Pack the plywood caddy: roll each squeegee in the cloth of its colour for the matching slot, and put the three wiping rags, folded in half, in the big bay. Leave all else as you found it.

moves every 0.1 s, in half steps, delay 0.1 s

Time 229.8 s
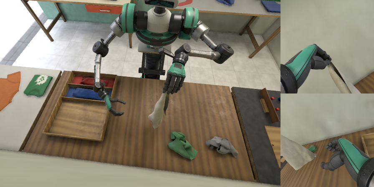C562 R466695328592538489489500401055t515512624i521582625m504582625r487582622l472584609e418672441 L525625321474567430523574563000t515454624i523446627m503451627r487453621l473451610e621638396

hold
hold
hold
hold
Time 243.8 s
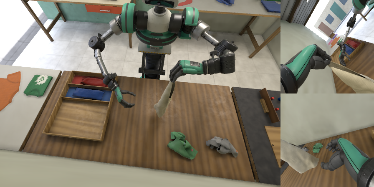C562 R484688340592538489489500401055t515512624i521582625m504582625r487582622l472584609e411666448 L535624341452587492584543466000t515453623i523446627m503450627r487453621l473451610e620629394

R509496508 L504500510494522489500e480480489
R509496508 L504498510494520489500
R506494506 L502496510496518490500
R506500506 L503502508497516492500
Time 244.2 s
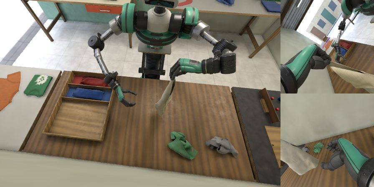C562 R486688341592538489489500401055t515512624i521582625m504582625r487582622l472584609e410665448 L536624343457590495581535453000t515453623i523446627m503450627r487453621l473451610e616626392

R504498504 L503500506497512494500
R506496503 L501500504499508496500
hold
hold
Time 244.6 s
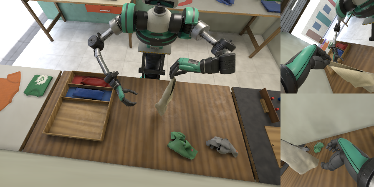C562 R487687342592538489489500401055t515512624i521582625m504582625r487582622l472584609e410665448 L537624344460592496579532447000t515453623i523446627m503450627r487453621l473451610e614625391

hold
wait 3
R500500500
hold
hold
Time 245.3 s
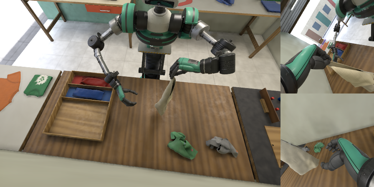C562 R487687342592538489489500401055t515512624i521582625m504582625r487582622l472584609e410665448 L537624344460592496579532448000t515453623i523446627m503450627r487453621l473451610e613625391

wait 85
R501498499500498500500t500501500i500499500m500499500r500499500 L500498503500502500500
R503498497500494500500t500505500i500495500m500495500r500495500l500496500 L502498507
R506496494500492500500 L500498511499502499500
R507496493499488501500t500501500i500499500m500499500l500496500 L502500516499502499500
